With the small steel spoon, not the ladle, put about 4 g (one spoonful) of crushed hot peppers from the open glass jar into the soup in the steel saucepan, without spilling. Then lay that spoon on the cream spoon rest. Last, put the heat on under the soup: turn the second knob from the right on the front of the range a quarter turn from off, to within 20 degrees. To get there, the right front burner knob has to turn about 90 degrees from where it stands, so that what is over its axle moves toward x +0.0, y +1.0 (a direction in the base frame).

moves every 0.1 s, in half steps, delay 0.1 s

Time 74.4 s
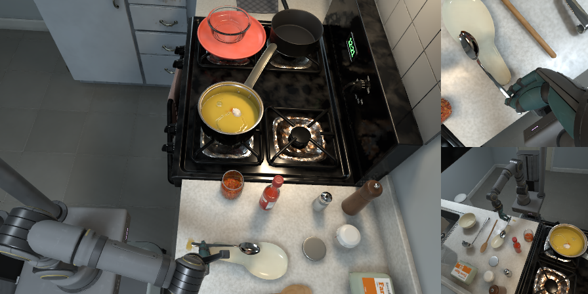C560 R505716299503554584513583446000t513534604i520546606m505544605e422655291

hold
hold
hold
hold
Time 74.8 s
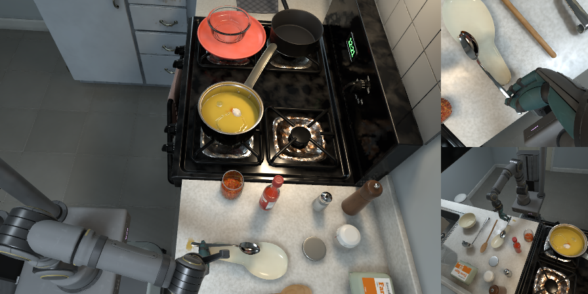C560 R505716299503554584513583446000t513534604i520546606m505544605e422655291

hold
hold
hold
hold
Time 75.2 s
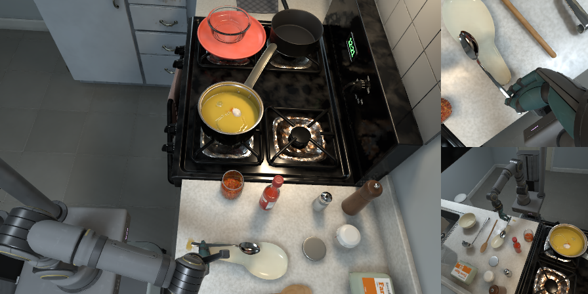C560 R505716299503554584513583446000t513534604i520546606m505544605e422655291

hold
hold
hold
hold
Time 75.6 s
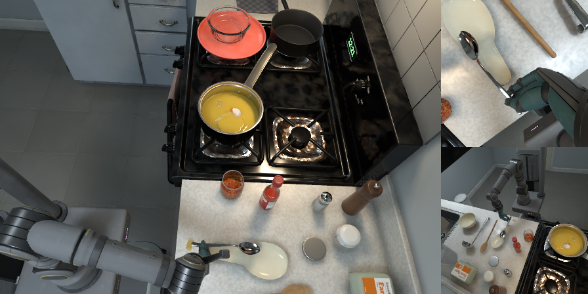C560 R505716299503554584513583446000t513534604i520546606m505544605e422655291

hold
hold
hold
hold
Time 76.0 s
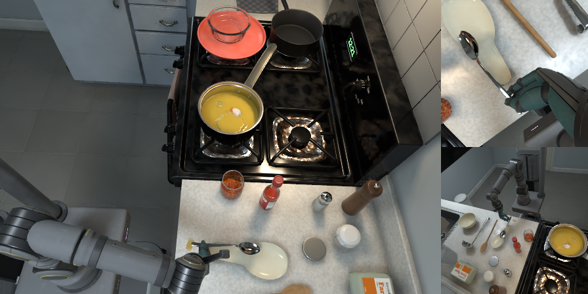C560 R505716299503554584513583446000t513534604i520546606m505544605e422655291

hold
hold
hold
hold
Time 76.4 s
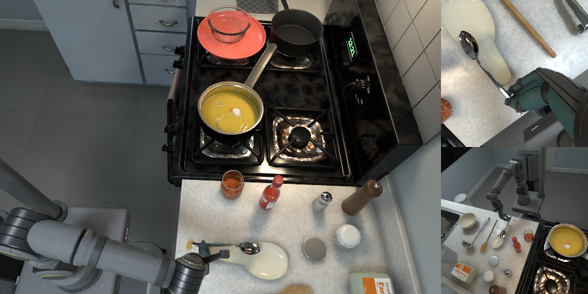C560 R505716299503554584513583446000t513534604i520546606m505544605e422655291

Rt498506498i498493497m500499500
hold
hold
hold
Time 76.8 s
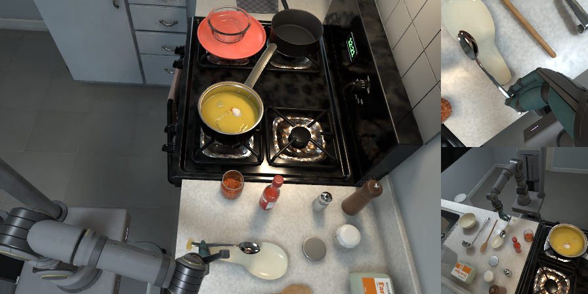C560 R505716299503554584513583446000t512534604i520545606m505545605e422655291

hold
hold
hold
hold
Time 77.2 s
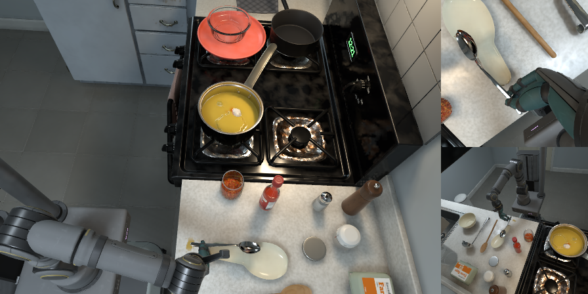C560 R505716299503554584513583446000t512534604i519545605m505545605e422655291

hold
hold
hold
hold
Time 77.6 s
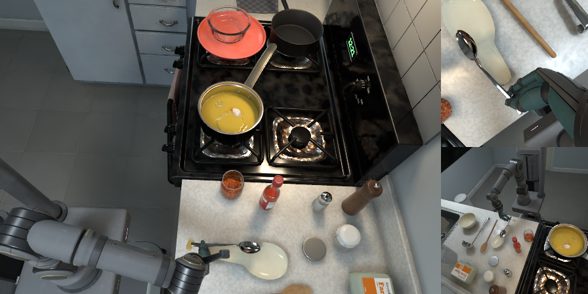C560 R505716299503554584513583446000t512534604i519545605m505545605e422655291

hold
hold
hold
hold
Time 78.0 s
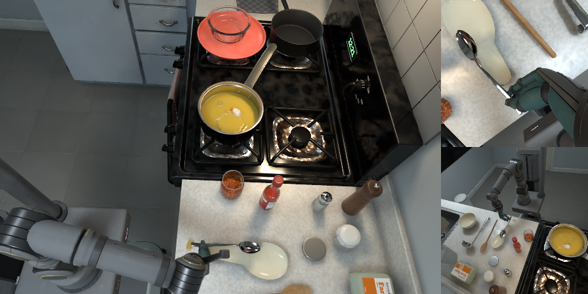C560 R505716299503554584513583446000t512534604i519545605m505545605e422655291

hold
hold
hold
hold
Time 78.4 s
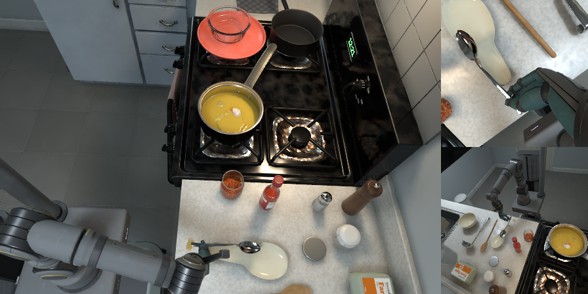C560 R505716299503554584513583446000t512534604i519545605m505545605e422655291

hold
hold
Rt500507498m500499499
hold
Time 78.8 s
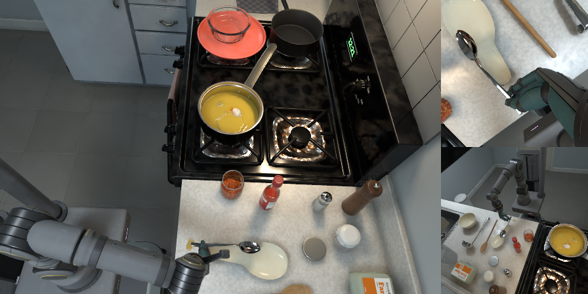C560 R505716299503554584513583446000t512534604i519545605m505545605e422655291

hold
hold
hold
R500506500500504498500
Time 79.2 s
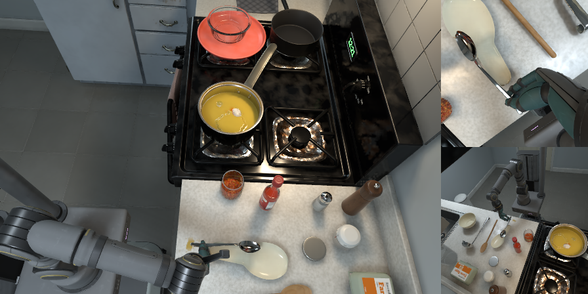C560 R505716299503554584513583446000t512534604i519545605m505545605e422655291

R500514502502508496500
R498524502502514492500
R496532504502516490500
R496536504502518490500
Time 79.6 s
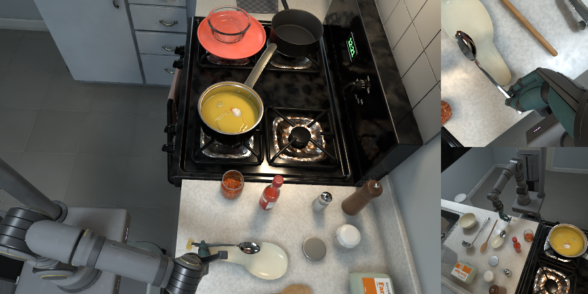C560 R505718300507553584512583446000t512534604i519545605m505545605e420655291

R496534504502518494500
R498530500502516498500
R498524500502514502500
R500518500500510502500
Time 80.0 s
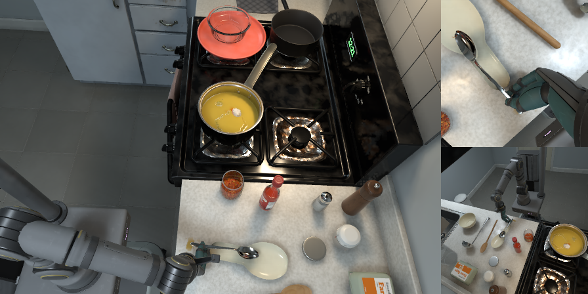C560 R504724300519552584510584446000t512534604i519545605m505545605e417655291

R500512500500508502500
R500508500500504502500
hold
hold
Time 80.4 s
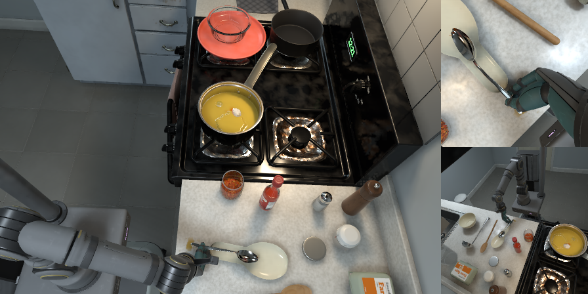C560 R504726300523552582506584446000t512533604i519545605m505544605e417655291

hold
Rt501506498i500496498
Rt500502499i500498499
Rt500499500i500501500
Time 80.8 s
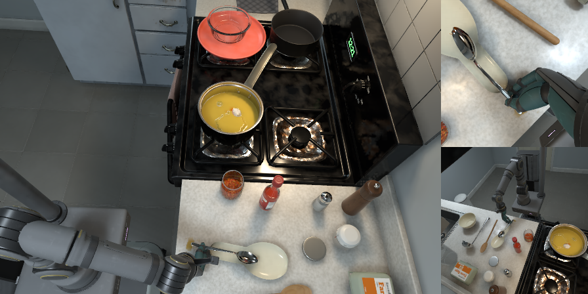C560 R504726300523552582506584445000t512533605i519545605m505544605e417655291

Rm500502500
Rt500499500i500502500m500503500
Rt500498500i500503500m500504500
Rt500496499i500506500m500509500
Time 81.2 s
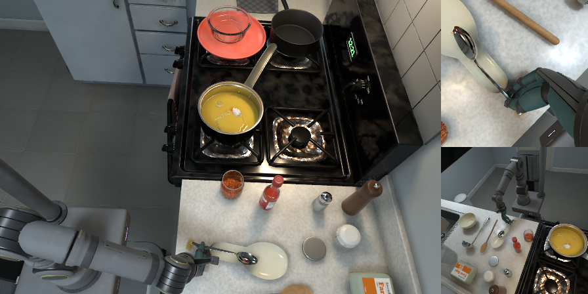C560 R504726300523552582506584445001t512531605i520546605m505543604e417655291

Rt500495499m500511501
Rt501495499m500514502
Rt501498500m500515503
Rt501500500m500516503
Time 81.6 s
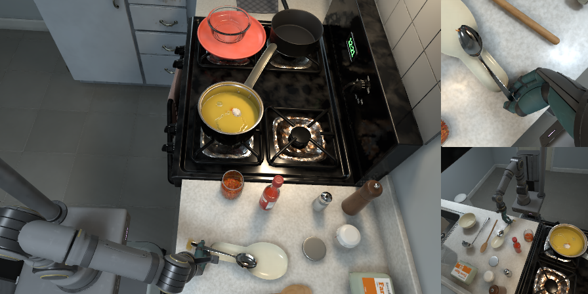C560 R504726301523552582506583445009t512526604i520551605m505544602e417655291

R498510492m500517503
R497510486m500517503
R495508478m500518503
R493506472t500499500i500503500m499521503
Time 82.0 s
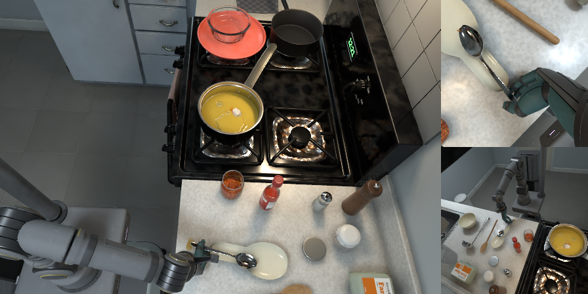C560 R504725300523553582506583445011t513526604i520552605m505547603e416655291

R491494472m499521503
R489480474t500497500i500503500m499522502
R487456477t500495500i500505500m499524501
R485438481i500503500m499519501
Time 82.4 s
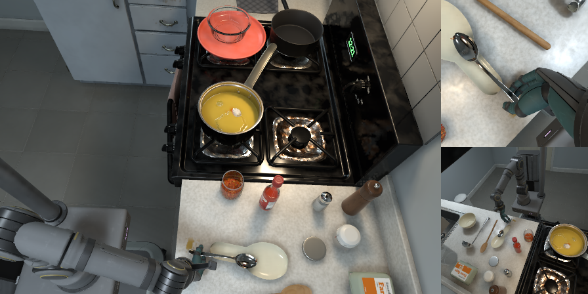C560 R503724296522552582506583445018t513525604i520554605m505557605e415655290

R486432487t500495500i500505500m500509500
R488444492m501492500
R492466496m501487500
Rm501488500
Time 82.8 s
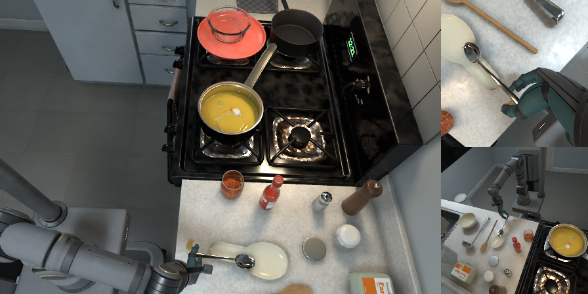C560 R500713294522552583506584446034t513519604i520560605m505573606e411655290

R500496498
hold
hold
hold
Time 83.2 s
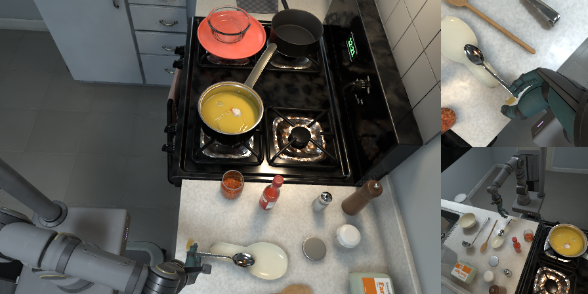C560 R500711294522552583506584446030t513519604i520561605m506561606e410655290

hold
R502500500
hold
hold
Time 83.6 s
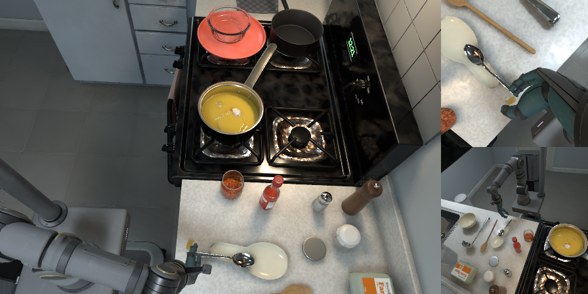C560 R500711294522552583506584446029t513519604i520561605m506561605e410655290

hold
hold
hold
hold
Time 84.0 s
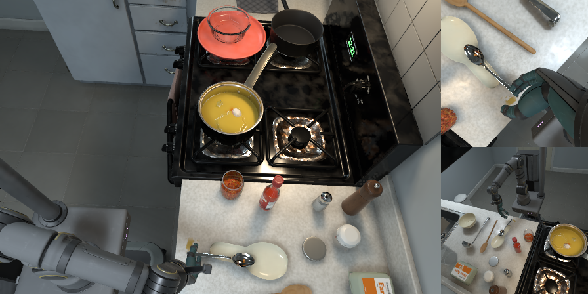C560 R500711294522552583506584446029t513519604i520561605m506561605e410655290

hold
hold
hold
hold
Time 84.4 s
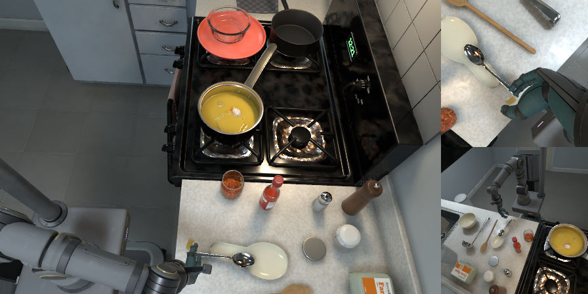C560 R500711294522552583506584446029t513519604i520561605m506561605e410655290

hold
hold
hold
hold
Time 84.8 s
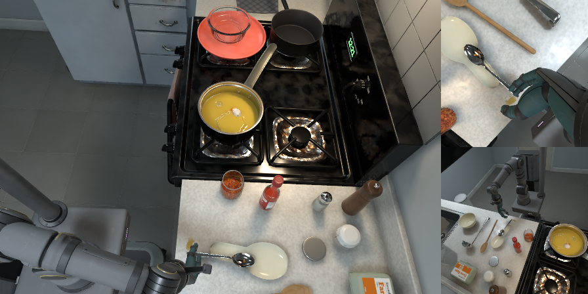C560 R500711294522552583506584446029t513519604i520561605m506561605e410655290

hold
hold
hold
hold
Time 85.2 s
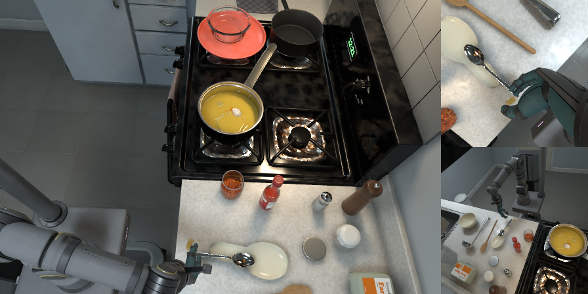C560 R500711294522552583506584446029t513519604i520561605m506561605e410655290

hold
hold
hold
hold
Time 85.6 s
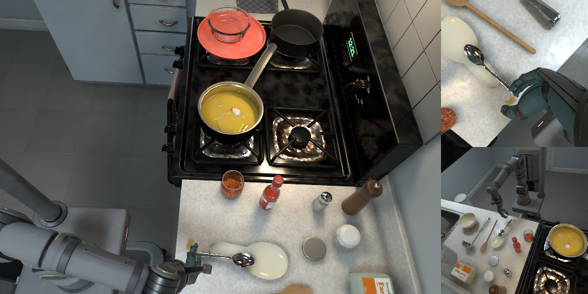C560 R500711294522552583506584446029t513519604i520561605m506561605e410655290

hold
hold
hold
hold
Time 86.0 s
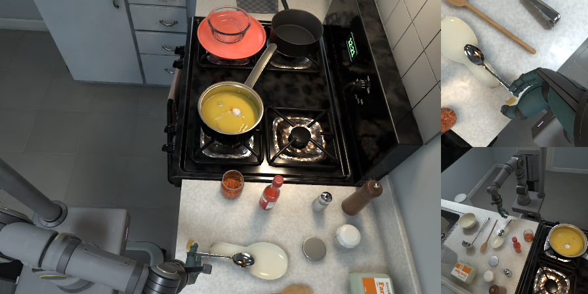C560 R500711294522552583506584446029t513519604i520561605m506561605e410655290

hold
hold
hold
hold
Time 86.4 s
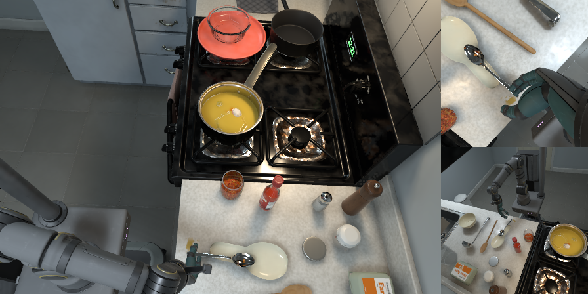C560 R500711294522552583506584446029t513519604i520561605m506561605e410655290

hold
hold
hold
hold
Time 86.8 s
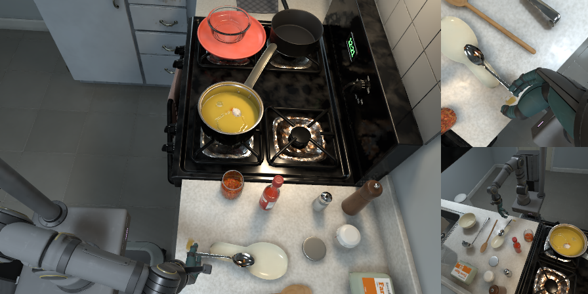C560 R500711294522552583506584446029t513519604i520561605m506561605e410655290

hold
hold
hold
hold
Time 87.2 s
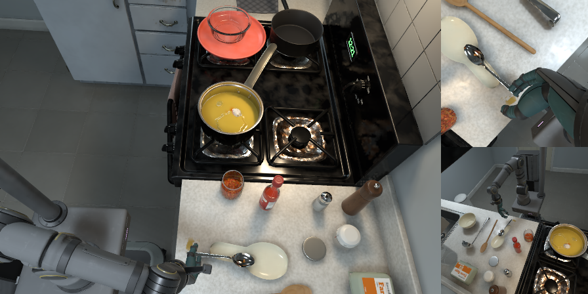C560 R500711294522552583506584446029t513519604i520561605m506561605e410655290

hold
hold
hold
hold
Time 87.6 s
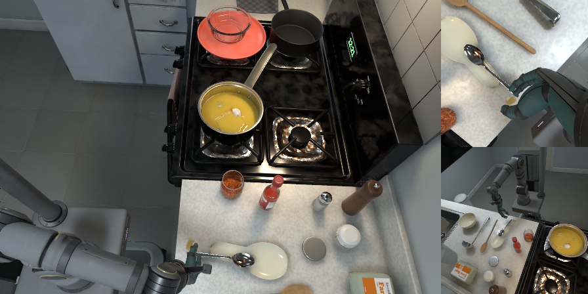C560 R500711294522552583506584446029t513519604i520561605m506561605e410655290

hold
hold
hold
hold
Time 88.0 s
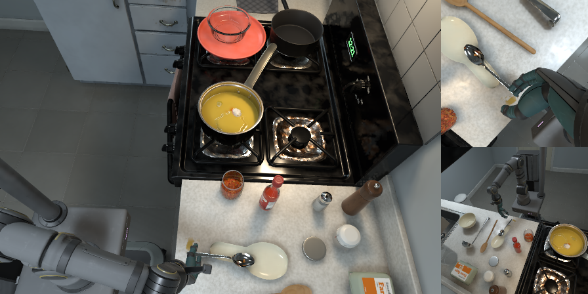C560 R500711294522552583506584446029t513519604i520561605m506561605e410655290

hold
hold
hold
hold
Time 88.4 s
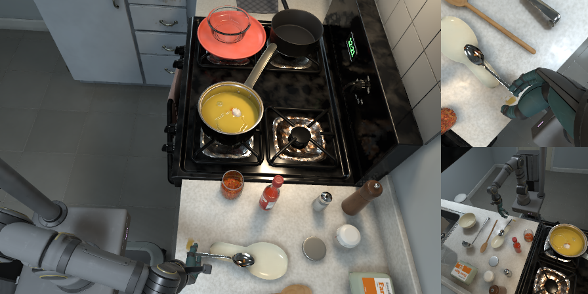C560 R500711294522552583506584446029t513519604i520561605m506561605e410655290

hold
hold
hold
hold
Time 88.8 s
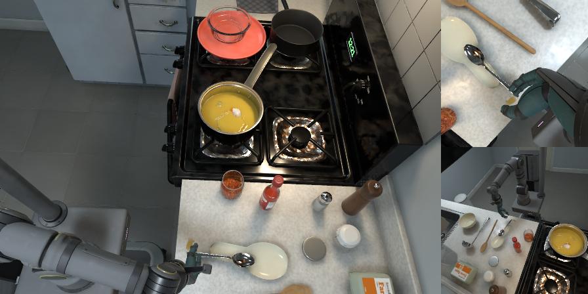C560 R500711294522552583506584446029t513519604i520561605m506561605e410655290

hold
hold
hold
hold
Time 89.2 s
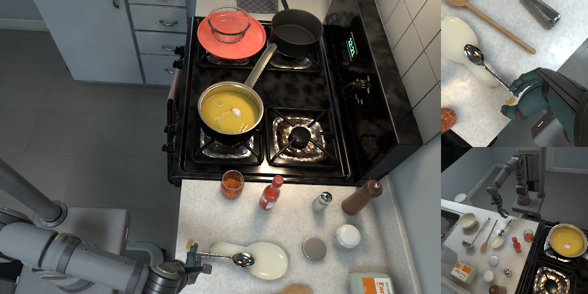C560 R500711294522552583506584446029t513519604i520561605m506561605e410655290

hold
hold
hold
hold
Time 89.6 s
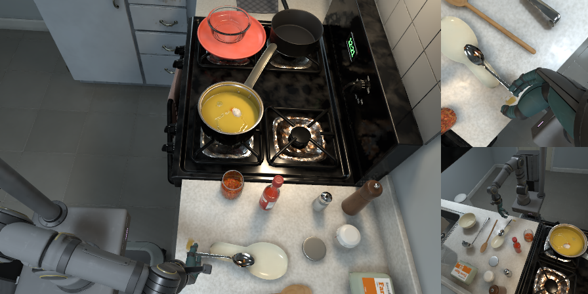C560 R500711294522552583506584446029t513519604i520561605m506561605e410655290

hold
hold
hold
hold
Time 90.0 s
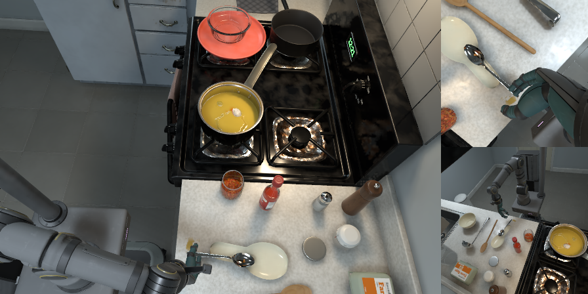C560 R500711294522552583506584446029t513519604i520561605m506561605e410655290

hold
hold
hold
hold
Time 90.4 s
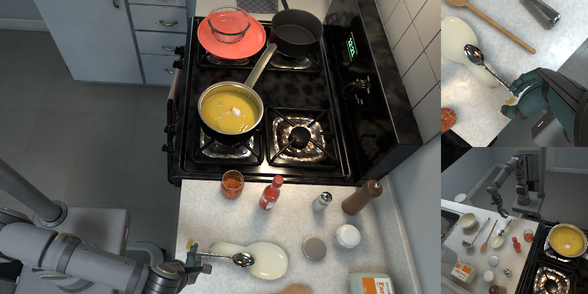C560 R500711294522552583506584446029t513519604i520561605m506561605e410655290

hold
hold
hold
hold
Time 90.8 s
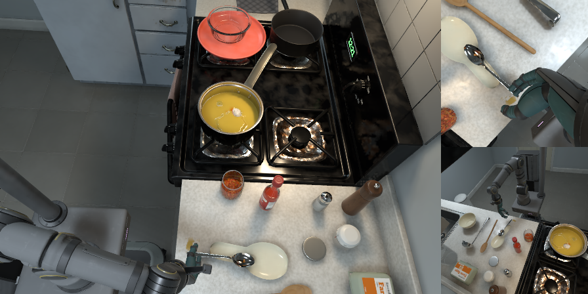C560 R500711294522552583506584446029t513519604i520561605m506561605e410655290

hold
hold
hold
hold
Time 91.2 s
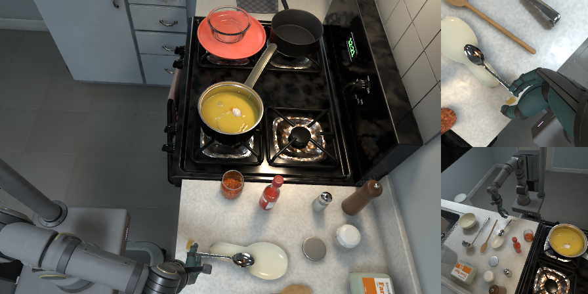C560 R500711294522552583506584446029t513519604i520561605m506561605e410655290

hold
hold
hold
hold
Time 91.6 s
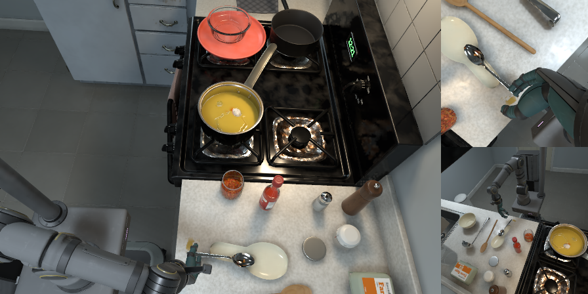C560 R500711294522552583506584446029t513519604i520561605m506561605e410655290

hold
hold
hold
hold
